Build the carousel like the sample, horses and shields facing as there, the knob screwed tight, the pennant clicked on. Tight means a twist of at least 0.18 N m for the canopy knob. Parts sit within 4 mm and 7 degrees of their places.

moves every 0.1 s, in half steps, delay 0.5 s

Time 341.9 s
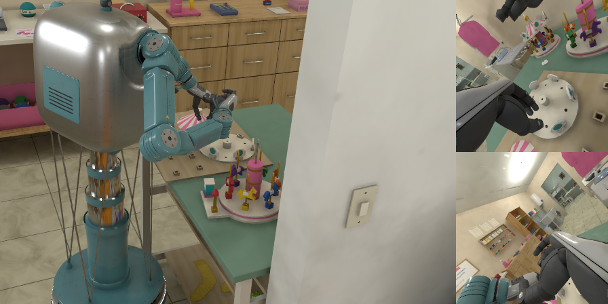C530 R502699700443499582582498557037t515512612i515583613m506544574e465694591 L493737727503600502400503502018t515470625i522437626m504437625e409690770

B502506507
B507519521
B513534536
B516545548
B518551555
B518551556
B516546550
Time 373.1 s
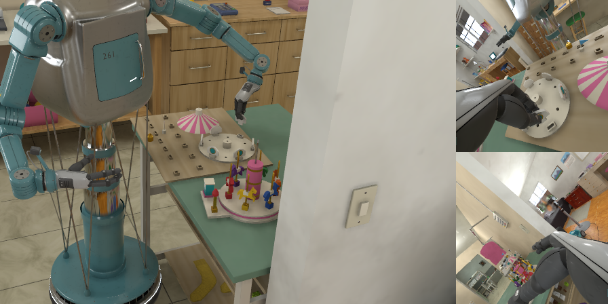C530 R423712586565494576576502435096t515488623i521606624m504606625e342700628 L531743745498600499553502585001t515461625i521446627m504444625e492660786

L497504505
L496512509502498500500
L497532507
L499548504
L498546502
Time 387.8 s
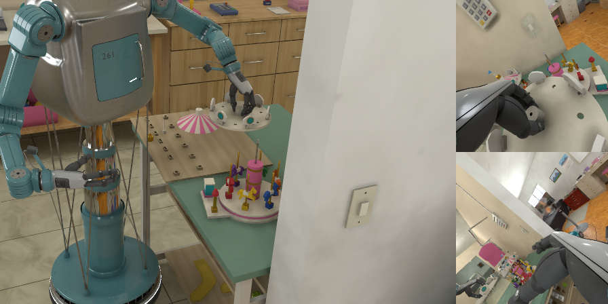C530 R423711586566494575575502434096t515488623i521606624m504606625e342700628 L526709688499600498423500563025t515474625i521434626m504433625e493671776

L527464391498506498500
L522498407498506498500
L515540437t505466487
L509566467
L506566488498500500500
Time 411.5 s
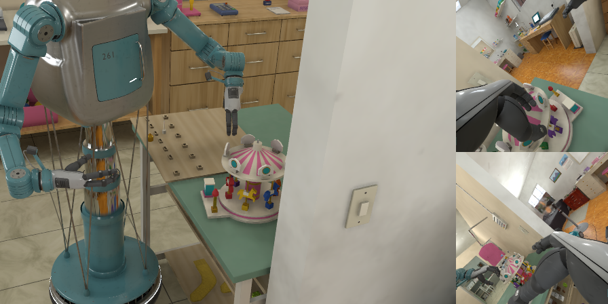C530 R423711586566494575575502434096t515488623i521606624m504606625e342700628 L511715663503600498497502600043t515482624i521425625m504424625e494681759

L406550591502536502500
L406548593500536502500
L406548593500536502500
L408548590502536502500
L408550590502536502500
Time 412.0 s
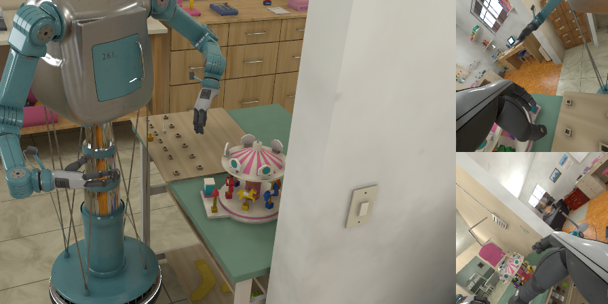C530 R423711586566494575575502434096t515488623i521606624m504606625e342700628 L489726685502600498526501596043t515482624i521425625m504424625e488675778

L408548590502536502500
L408548590502536502500
L414546583502532500500
L426544572502528500500
L453540545502518502500
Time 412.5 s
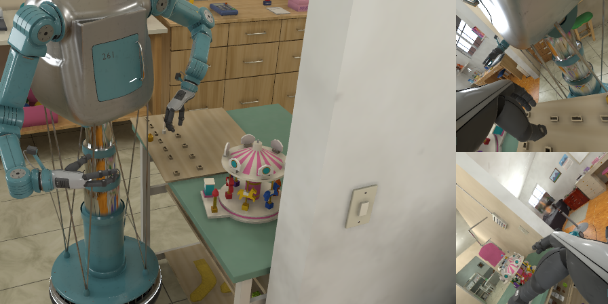C530 R423711586566494575575502434096t515488623i521606624m504606625e342700628 L463740711501600499558500581043t515482624i521425625m504424625e483661794

L480538519500508502500
L497524503500502500500
L500510500
hold
hold
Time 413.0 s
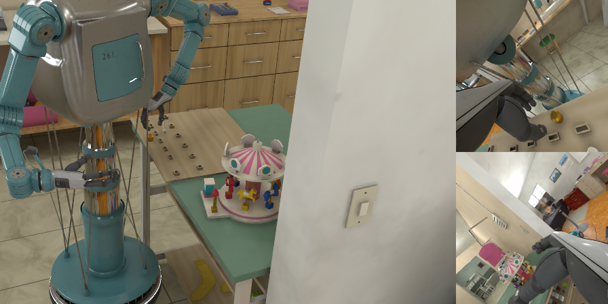C530 R423711586566494575575502434096t515488623i521606624m504606625e342700628 L443751730501600500578499563043t515482625i521425625m504424625e479660797

hold
L502508500t500499500i500499500
L504520499500502500500t500492499i500503500m500503499
L502532500t500498500i500501500m500502500
L502538500t500493499i500504500m500503500
L500534500t500502500i500501500m500501500
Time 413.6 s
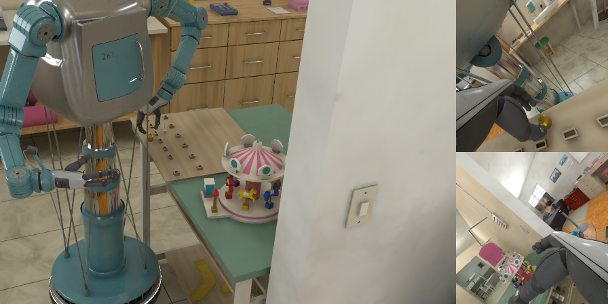C530 R423711586566494575575502434096t515488623i521606624m504606625e342700628 L440756733500600500580500560043t515482625i521425625m504424625e477663797

L500526500
hold
L500504500
hold
hold
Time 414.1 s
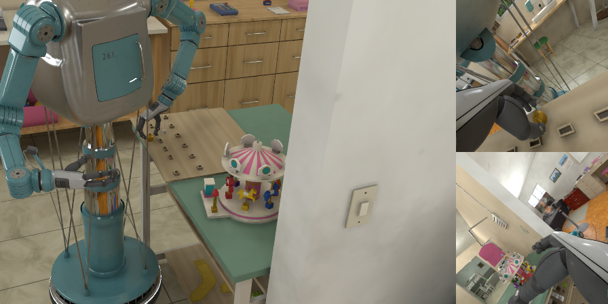C530 R423711586566494575575502434096t515488623i521606624m504606625e342700628 L440764733500600500581500559034t515477624i521428625m504427625e475668795

L500500500t500496500i500504500m500504500
hold
Lm500504500
Lt500497500i500504500m500505500
Lt500497500i500504500
Lt500497500m500505500
Lt500497500i500504500m500505500
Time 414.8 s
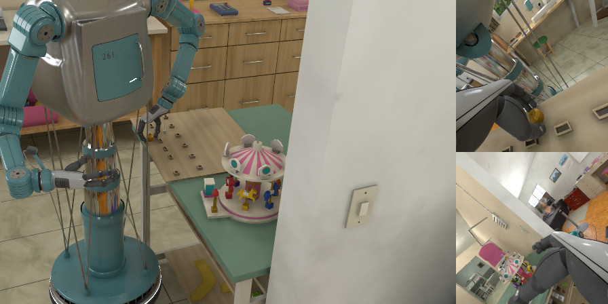C530 R423711586566494575575502434096t515488623i521606624m504606625e342700628 L440766733500600500580500559032t515477624i521430625m504430625e475669795

Lt500501500i500499500
Lt500499500i501500500m500499500
Lt500493498i500503499m500501499
Lt501487497i500507498m500502499
Lt500493499i499504499
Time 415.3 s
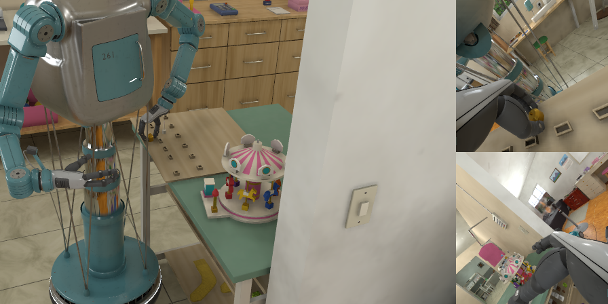C530 R423711586566494575575502434096t515488623i521606624m504606625e342700628 L440766733500600500580500559024t515474624i521434625m504436625e475669795

L500492500t500493499i500505499
L500480500t500492498i500506498m500504498
L507458494500498500500t500490497i500507498
L518434482500494500500t500489497i499508498m501505498
L540424460500486500500t500488497
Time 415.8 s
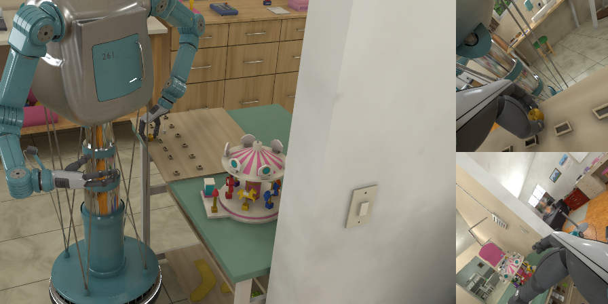C530 R423711586566494575575502434096t515488623i521606624m504606625e342700628 L440766733500600500580500559021t516472624i521435625m504436625e475669795

L564430438500478500500
L581438422500474500500t501486497i500509498m500506499
L587442415500470500500t501485496i500510497m500506498e516510482
L589444412500470500500t501484496
L589444412500470500500i499510497
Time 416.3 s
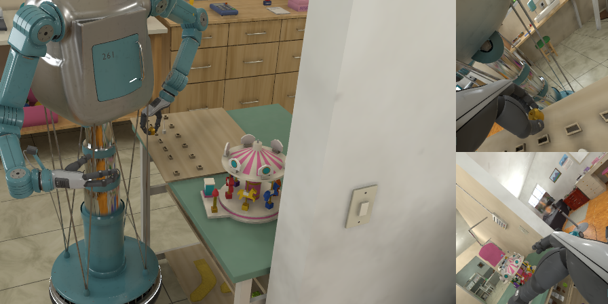C530 R423711586566494575575502434096t515488623i521606624m504606625e342700628 L444753729500600500578499563021t515472624i521436625m504437625e479662796

L589444412500470500500
L589446412498470500500
L589446412498470498500
L589444414500470498500
L589444414500470498500
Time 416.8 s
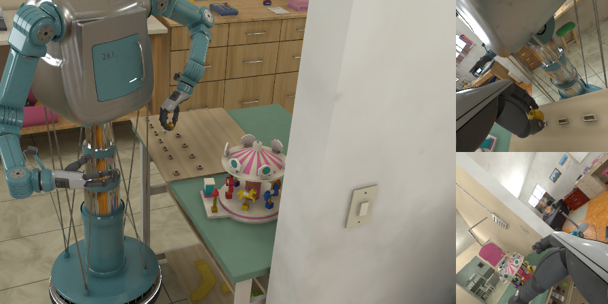C530 R423711586566494575575502434096t515488623i521606624m504606625e342700628 L466738707500600501559499581020t515472624i522436625m504437625e484664791

L589444412500470500500
L589444412500470500500
L587444415500470498500
L587444415500470498500
L589444414500470498500
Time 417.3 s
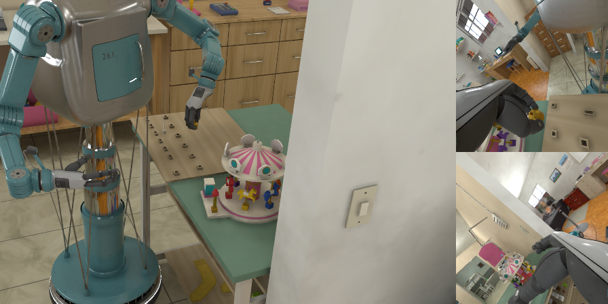C530 R423711586566494575575502434096t515488623i521606624m504606625e342700628 L489723685500600501536499593020t515472624i521436625m504437625e491674777

L589444412500470498500
L587444413500470498500
L586446415498470498500
L584450420498472498500
L574474430500476498500
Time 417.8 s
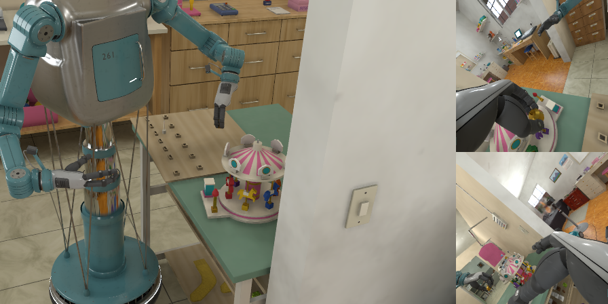C530 R423711586566494575575502434096t515488623i521606624m504606625e342700628 L510710665500600501512499599020t515472624i521436625m504437625e498677758

L556512447500482498500
L534540468500488498500
L516546488
L506534499
hold
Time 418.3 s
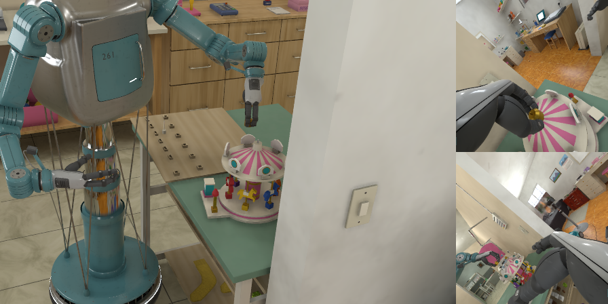C530 R423711586566494575575502434096t515488623i521606624m504606625e342700628 L532697643499600501486499599020t515472624i521436625m504437625e505671732

hold
hold
hold
hold
L500502500
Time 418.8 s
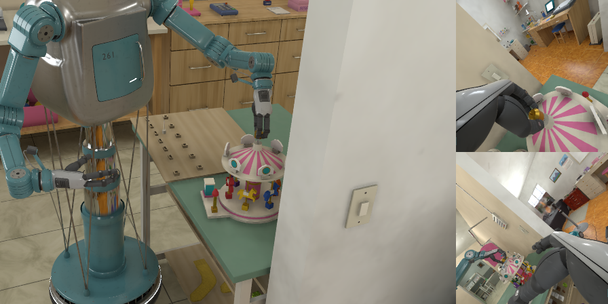C530 R423711586566494575575502434096t515488623i521606624m504606625e342700628 L538704637500600501479499598020t515472624i521436625m504437625e504670723

L500502498
L500504498
L500508500
L500510500
L500512500
L500512500
L500512500498500500500
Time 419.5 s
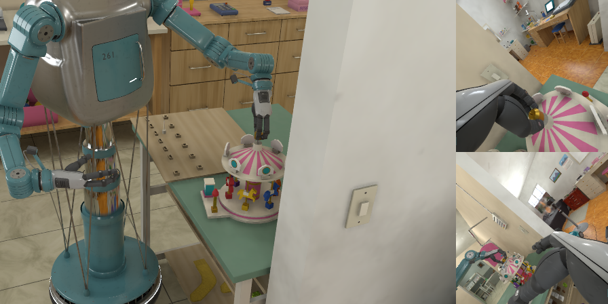C530 R423711586566494575575502434096t515488623i521606624m504606625e342700628 L538705637500600501479499598020t515472624i521436625m504437625e504670723

L500512500
L500512500
L500500500
hold
hold
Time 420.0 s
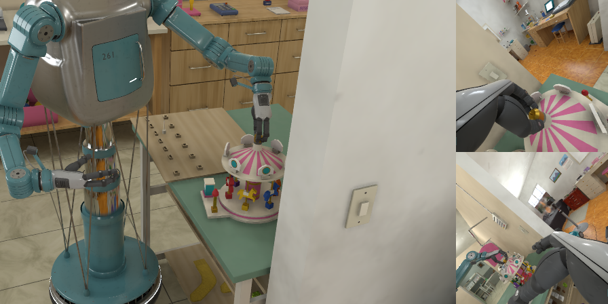C530 R423712586566494575575502434096t515488623i521606624m504606625e342700628 L538708637500600500479500598020t515472624i521436625m504437625e503671723

hold
hold
hold
L500500500500514500500
L500500500500530500500t501483495i499510497
